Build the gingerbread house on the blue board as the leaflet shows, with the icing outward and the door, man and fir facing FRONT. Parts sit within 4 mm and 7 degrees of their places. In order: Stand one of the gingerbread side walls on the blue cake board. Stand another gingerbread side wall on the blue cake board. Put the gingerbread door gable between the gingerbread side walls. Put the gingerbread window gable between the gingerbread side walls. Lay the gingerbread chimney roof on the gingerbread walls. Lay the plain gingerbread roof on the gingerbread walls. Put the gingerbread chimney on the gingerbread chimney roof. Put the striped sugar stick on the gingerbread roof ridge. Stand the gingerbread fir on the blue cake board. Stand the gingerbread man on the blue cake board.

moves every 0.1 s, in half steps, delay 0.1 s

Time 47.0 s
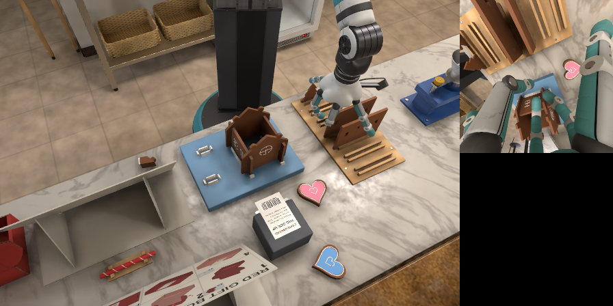C556 R568684402498600504423501437024t500480647i611464631m512516646r488516647l388464629e541567483

R563516521501424496500
R562518523501422496500
R560520521503422497500
R559520523503424497500
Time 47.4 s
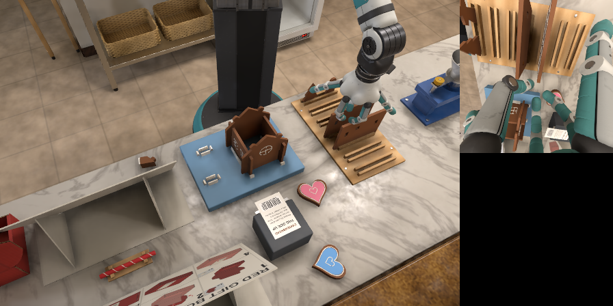C556 R582688407498600504472503404024t500480647i611464631m512516646r488516647l388464629e548570484

R556518520501428496500
R548514517501436496500
R535510514500452497500
R522506511500470497500
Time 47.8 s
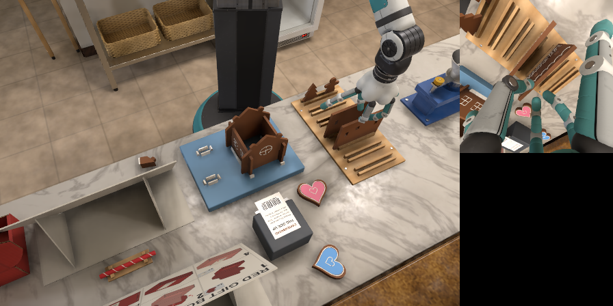C556 R595693411498600504526504404024t500480647i611464631m512516646r488516647l388464629e555574484

R512502507501484498500
R502500504500494500500
R497498503
hold
